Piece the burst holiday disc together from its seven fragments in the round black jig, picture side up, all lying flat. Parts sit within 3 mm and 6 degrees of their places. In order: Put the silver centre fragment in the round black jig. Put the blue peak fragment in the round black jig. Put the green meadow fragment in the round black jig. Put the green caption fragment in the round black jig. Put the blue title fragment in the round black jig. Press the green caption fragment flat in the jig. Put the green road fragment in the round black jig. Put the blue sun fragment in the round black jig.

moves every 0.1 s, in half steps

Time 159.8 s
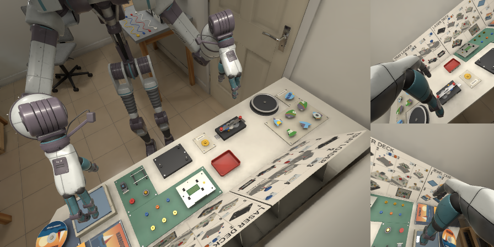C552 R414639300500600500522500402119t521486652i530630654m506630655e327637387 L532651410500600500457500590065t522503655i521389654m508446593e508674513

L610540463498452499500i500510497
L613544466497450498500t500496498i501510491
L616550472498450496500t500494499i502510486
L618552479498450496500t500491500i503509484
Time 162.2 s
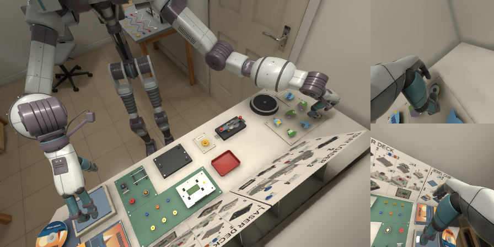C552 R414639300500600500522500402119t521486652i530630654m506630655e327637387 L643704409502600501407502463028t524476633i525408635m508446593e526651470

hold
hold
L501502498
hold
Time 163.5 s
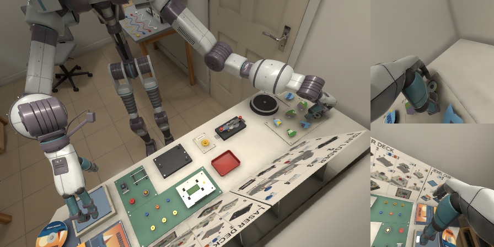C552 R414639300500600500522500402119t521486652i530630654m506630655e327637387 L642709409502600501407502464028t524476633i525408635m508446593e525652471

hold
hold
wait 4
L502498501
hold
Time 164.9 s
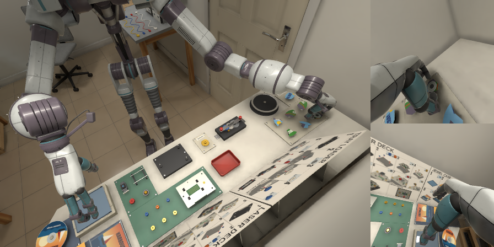C552 R414639300500600500522500402119t521486652i530630654m506630655e327637387 L642709409502600501407503464028t524476633i525408635m508446593e525653471

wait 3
Lt500497500i500503500
Lt500494500i500507500
Lt500490500i501510500
Lt500495500i500501500
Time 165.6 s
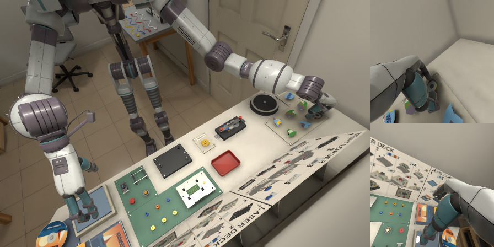C552 R414639300500600500522500402119t521486652i530630654m506630655e327637387 L642709409503600501407503464020t524471633i525414635m508446593e525653471

Lt500499499i500501499m500500498
Lt500500499i500501499m500501496
Lt501499499i501504499
Lt500501501i500500501m500500502
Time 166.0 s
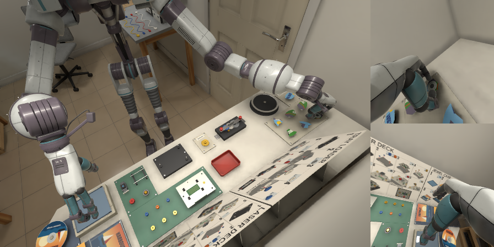C552 R414639300500600500522500402119t521486652i530630654m506630655e327637387 L642709409503600501407503464016t524468632i526416634m508446590e525653471

Lt500501501m500499503
Lt500499500i500501500m500499502
Lt500496499i500504499m500500497
hold
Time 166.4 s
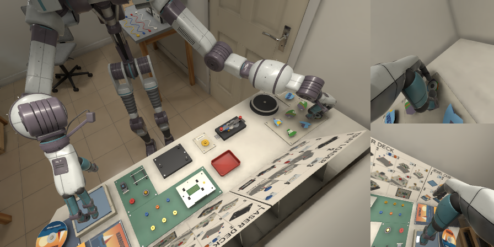C552 R414639300500600500522500402119t521486652i530630654m506630655e327637387 L642709409503600501407503464016t524468633i526417635m508446592e525653471

Lm500500496
Lm500500496
Lm500500496
L501500498m500500496
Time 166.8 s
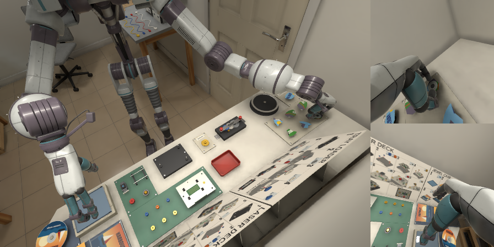C552 R414639300500600500522500402119t521486652i530630654m506630655e327637387 L642709409503600501407503464015t524467633i526417635m508446586e525653471

Lm500500496
L500498500t500499500i500502499m500499497
Lm500500499
L500496500
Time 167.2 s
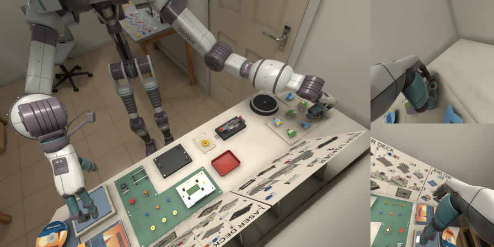C552 R414639300500600500522500402119t521486652i530630654m506630655e327637387 L642709409502600501407503464016t524467633i526417635m508445583e525653471

L500492500
L500486500
L500490500
hold
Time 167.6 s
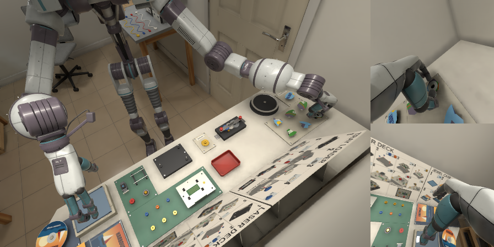C552 R414639300500600500522500402119t521486652i530630654m506630655e327637387 L642707409503600501407503464015t524467633i526417635m508446583e525652471

hold
L500492500
L499482502500504500500
L488480506500516500500
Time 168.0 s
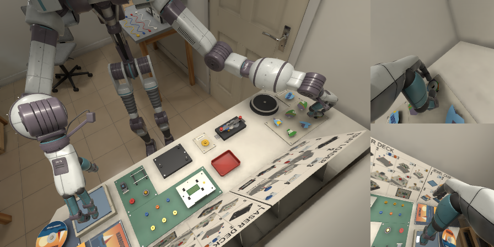C552 R414639300500600500522500402119t521486652i530630654m506630655e327637387 L641704409503600501406503466015t524467633i526417635m508446583e525653471

L475488511502530501500
L461496516500548503500
L450500521499562502500t501497499i501503499e479550608
L441502527499574502500m500499499e481546629
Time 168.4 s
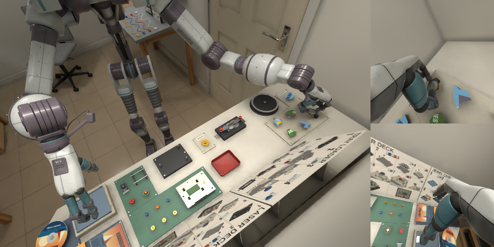C552 R414639300500600500522500402119t521486652i530630654m506630655e327637387 L635703412502600501400502494015t524467633i526417635m508446583e521661486

L436502531499580502500e488532634
L435502529498582503500i500503499
L433502528498584503500m500500501
L435502529499584504500
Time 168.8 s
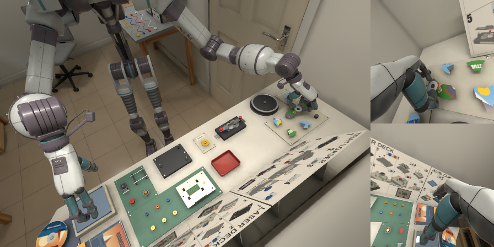C552 R414638300500600500522500402119t521486652i530630654m506630655e327636387 L622703418503600500412502547016t524467633i526417635m508445582e520665512

L435504529499584504500
L435502529499582504500
L435502529499582504500
L435500529499584504500
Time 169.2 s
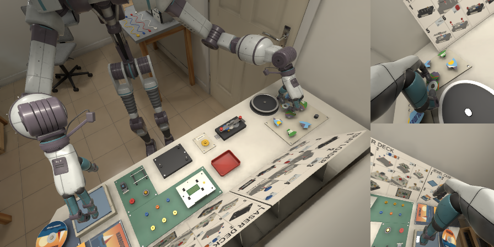C552 R414639300500600500522500402119t521486652i530630654m506630655e327637387 L608703425502600500458501591016t524467633i526417635m508445583e524660531

L435500529498584506500e522466545
L435500529498584506500e521470530
L435502529501582506500e523472516
L437500529502578504500
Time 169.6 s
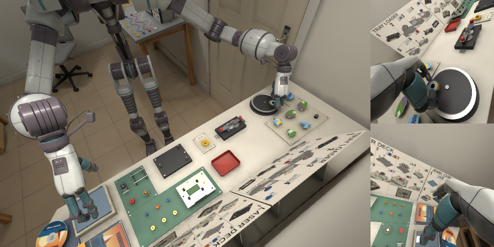C552 R414639300500600500522500402119t521486652i530630654m506630655e327637387 L594703431501600499513500599016t524467633i526417635m508445583e528654539

L444502526502572504500
L456504520499558504500
L467508515500544503500
L480508508500524503500
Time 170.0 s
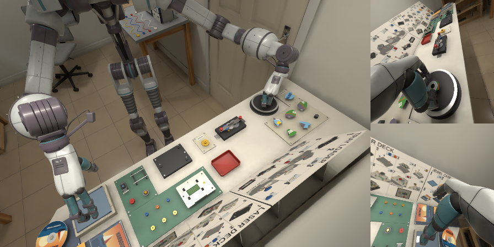C552 R414639300500600500522500402119t521486652i530630654m506630655e327637387 L586704435501600499549500587016t524467633i526417635m508445583e531650540

L492504504
Lt500497499
L502500501502500501500t500498499
Li500502500
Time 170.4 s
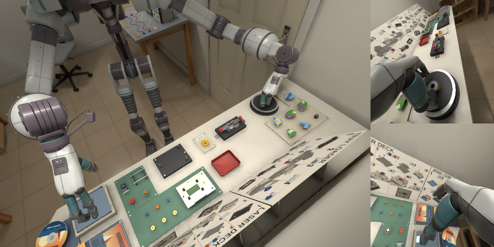C552 R414639300500600500522500402119t521486652i530630654m506630655e327637387 L586704435500600500550500587016t524467633i526417635m508445583e531650539

L503500500
L507502497499496502500
L507504497t500498499i500503499
L504508498
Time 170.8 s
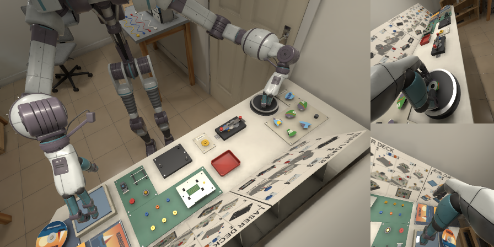C552 R414639300500600500522500402119t521486652i530630654m506630655e327637387 L587705435499600499548501587015t524467633i525417636m508445583e532650539

L501508498
L500510500t500497499
hold
Lm500500499
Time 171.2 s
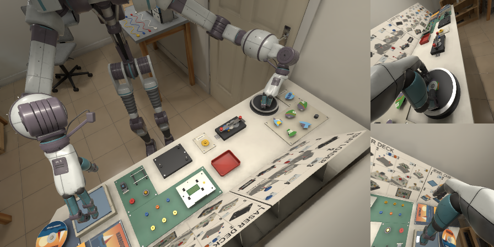C552 R414639300500600500522500402119t521486652i530630654m506630655e327637387 L587707434499600499548501587015t524467633i525417636m508445583e531650538

L500502500i501504498
hold
Lm500500499
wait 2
Lt500498499i500502499
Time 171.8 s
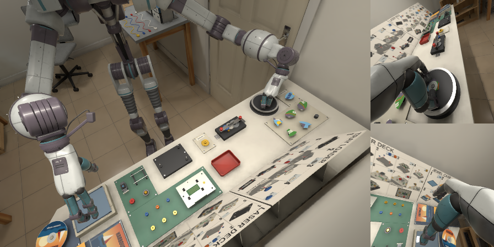C552 R414639300500600500522500402119t521486652i530630654m506630655e327637387 L587707434499600499548501587015t524467633i526417635m508445582e531650538

Lt500500499i500501500
Lt500501500i500499500
hold
Lt500502501i500498500
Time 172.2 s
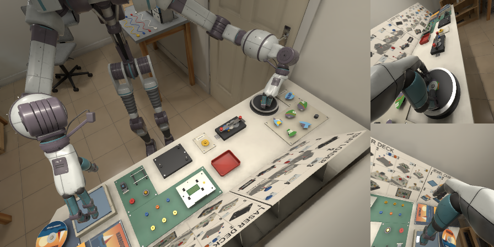C552 R414639300500600500522500402119t521486652i530630654m506630655e327637387 L587707434499600499548501587017t524468633i526416635m508445582e531650538

Lt500503500i500497500m500500503
Lt500505500i499495500m500501506
Lm500501508
Lm500500507
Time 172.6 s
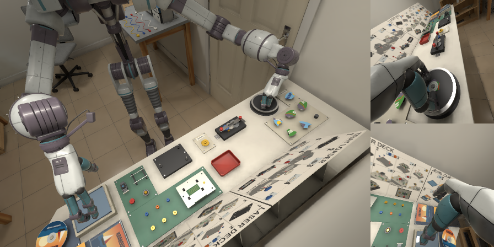C552 R414639300500600500522500402119t521486652i530630654m506630655e327637387 L587707434499600499548501587023t524473633i525411635m508446589e531650538

Lm500500505
hold
hold
L500486500t500503500i500497500m500500501
L502474497
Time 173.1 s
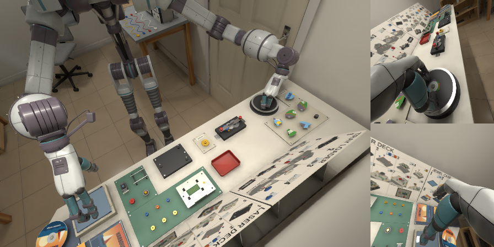C552 R414639300500600500522500402119t521486652i530630654m506630655e327637387 L587706435499600499548501587025t524474633i525411635m508446592e531650538

L515472486498496499500t500502500
L529482469498490499500
L549490452500486500500
L563496437500482500500
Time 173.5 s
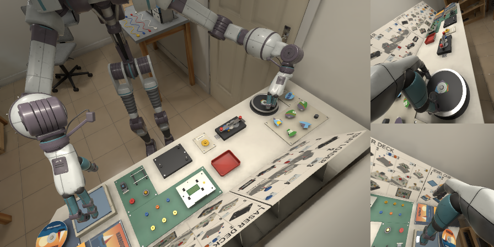C552 R414639300500600500522500402119t521486652i530630654m506630655e327637387 L592702429499600499544502590028t524476633i525408635m508446593e534648533

L575498426500480500500
L579500421498478499500
L583496419500476497500
L580496420500476497500
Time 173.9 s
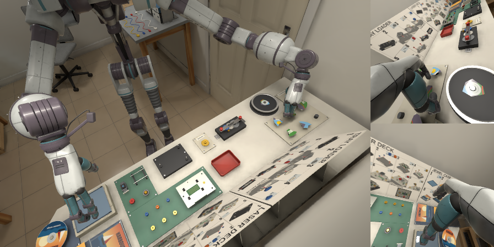C552 R414639300500600500522500402119t521486652i530630654m506630655e327637387 L605702415498600498532502595028t524476633i525408635m508446593e540644514

L578496423500478497500
L571500428497480498500
L556504442498484496500
L540508458498488496500
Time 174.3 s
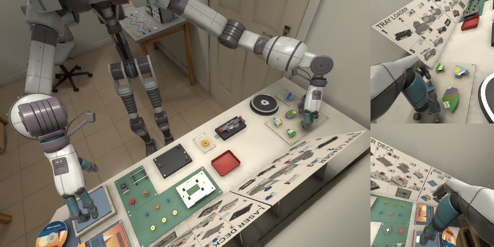C552 R414639300500600500522500402119t521486652i530630654m506630655e327637387 L620702399498600498517503599028t524476633i525408635m508446593e544638494

L522506476500492497500
L509504491
hold
hold
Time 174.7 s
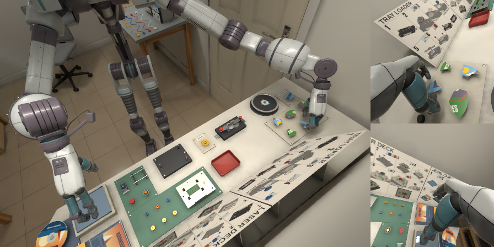C552 R414639300500600500522500402119t521486652i530630654m506630655e327637387 L623703396499600498514502599028t524476633i525408635m508446593e544636489

hold
L496504495
L496508492500502500500
L495514494
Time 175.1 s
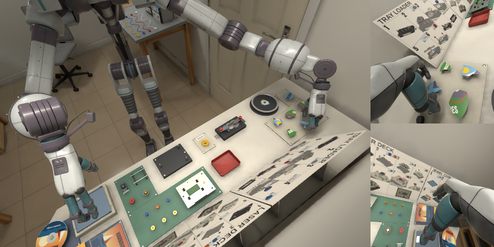C552 R414639300500600500522500402119t521486652i530630654m506630655e327637387 L623704395499600498514503599028t524476633i525408635m508446593e544636489

L500516497
L500520500
L500520500
hold
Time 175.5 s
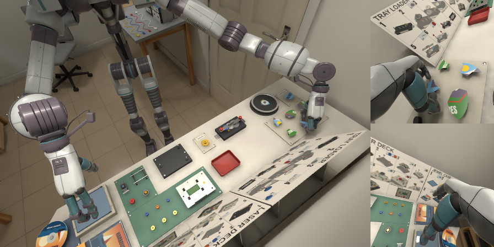C552 R414639300500600500522500402119t521486652i530630654m506630655e327637387 L623707395499600497515503599028t524476633i525408635m508446593e543636487

hold
L500500500
hold
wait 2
L500502500
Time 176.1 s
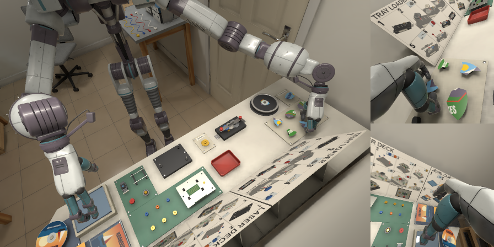C552 R414639300500600500522500402119t521486652i530630654m506630655e327637387 L622708395499600498515503599028t524476633i525408635m508446593e543637486

hold
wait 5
Lt500497500i500504500
Lt500493500i501507500
Lt500490500i501510500
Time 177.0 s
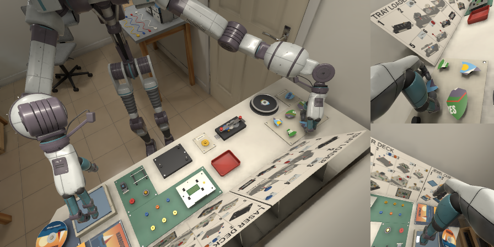C552 R414639300500600500522500402119t521486652i530630654m506630655e327637387 L622708395499600498515503599021t524471633i525413635m508446593e543637486

Lt500491500i501505500
Lt500494500i500505500
Lt500504500i500501499m500500499
Lt500503499i500503498m500500497
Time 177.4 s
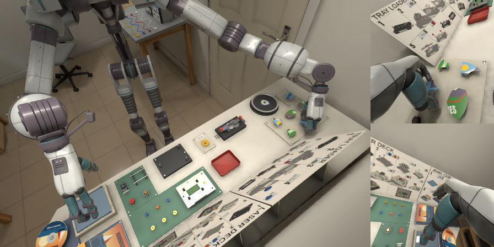C552 R414639300500600500522500402119t521486652i530630654m506630655e327637387 L622708395499600498515503599016t524468633i526417635m508446592e543637486

Lm500501496
Lt500498499i500504499m500500496
Li500503500m500500496
Lt500497499m500500497
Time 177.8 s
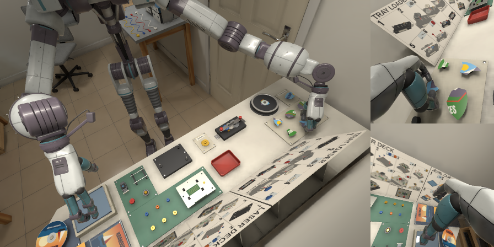C552 R414639300500600500522500402119t521486652i530630654m506630655e327637387 L622708395499600498515503599016t524469633i526418635m508446587e543637486

Lm500500497
hold
Lm500499498
hold
L500498500
L500486500
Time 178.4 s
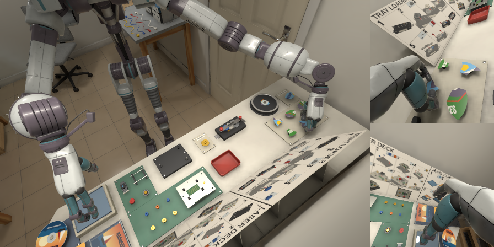C552 R414639300500600500522500402119t521486652i530630654m506630655e327637387 L622708395499600498515503599016t524468633i526418635m508445584e543637487

L499472502500502500500
L490470515500514500500
L478476531500528500500
L464490553500546500500
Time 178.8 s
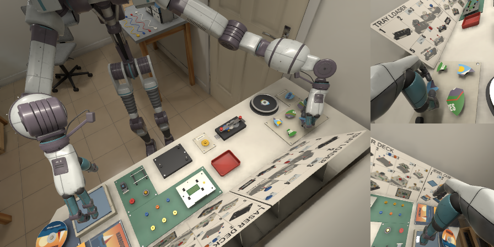C552 R414639300500600500522500402119t521486652i530630654m506630655e327637387 L620703397500600498523502597016t524468633i526418635m508445584e544636490

L455496566499558502500
L445500576500570503500
L441500583502576504500
L440500587502578504500
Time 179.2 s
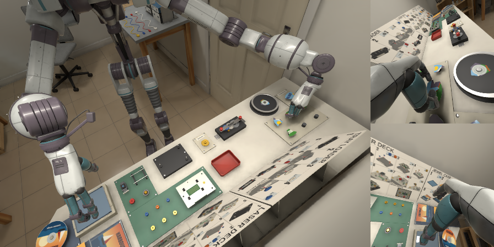C552 R414639300500600500522500402119t521486652i530630654m506630655e327637387 L610703412499600498563502577016t524468633i526418635m508445584e545636498

L439502589502578504500
L441502583502576504500
L445502576503568502500
L456506562503556502500e512484538
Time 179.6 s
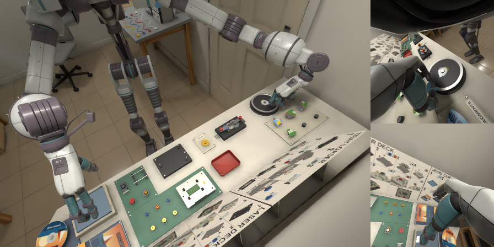C552 R414639300500600500522500402119t521486652i530630654m506630655e327637387 L599703429499600499593502536016t524468633i526418635m508445584e546636507

L466512547502542504500e514476532
L483508527502524504500e512480514
Le504492501
hold
